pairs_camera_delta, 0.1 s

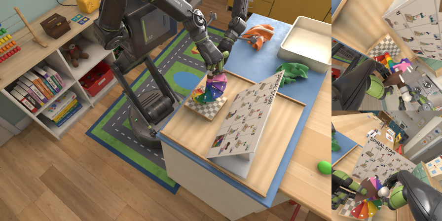R 200 -181 907, 7 54 84, 70 57 -42, 24, tips 13 27 124, 24 66 125, 6 65 125, -10 42 56, -22 42 51. L 227 -202 980, -64 67 -38, -6 -54 -84, 29, tips 15 -25 125, 24 -69 126, 6 -69 125, -10 -40 66, -21 -39 60. Base. Camera 1713, -6 -54 -84

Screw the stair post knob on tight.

R: position x=+1 y=-1 z=-2 rotation rx=+1.5 ry=+14.7 rz=+23.2 grip=-15 thumb thumb_x=+3 thumb_y=+15 thumb_z=-4 index index_x=-1 index_y=-6 index_z=-2 middle middle_x=+0 middle_y=-7 middle_z=-3 ring ring_x=+0 ring_y=+0 ring_z=+0 little little_x=+1 little_y=-1 little_z=+0 | L: position x=+0 y=+0 z=+0 grip=+1 thumb thumb_x=+0 thumb_y=+0 thumb_z=+0 index index_x=+0 index_y=+0 index_z=+0 middle middle_x=-1 middle_y=+0 middle_z=+0 ring ring_x=+0 ring_y=+0 ring_z=+0 little little_x=+0 little_y=+0 little_z=+0 | base forward=+0 left=+0 turn_left=+0.0
